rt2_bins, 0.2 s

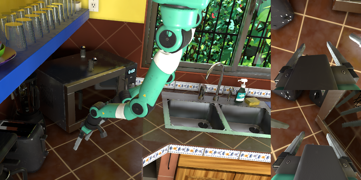R 402 -20 101, 68 19 -71, 46 -86 22, 80. L 382 136 74, 38 -4 -92, -16 -99 -2, 80. Base. Camera -118 1022 908, 24 -86 -46, -95 -31 9

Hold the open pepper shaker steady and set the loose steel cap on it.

0 130 122 170 113 78 157 0 139 109 137 129 126 118 0 128 128 128
